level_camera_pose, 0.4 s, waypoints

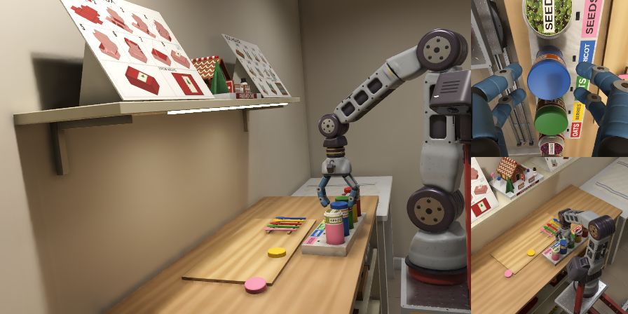R 309 327 1365, -1 100 -1, -90 0 43, 65, tips 19 -40 147, 18 40 146, -18 41 147, -18 -41 147. Base. Camera 467, -1 11 99, 100 9 0
R577582591499600499410500543065t500500500i500500500m500500500r500500500 B500500500

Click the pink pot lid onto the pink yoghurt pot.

R572575586500600500409500542065t500500499r500500499
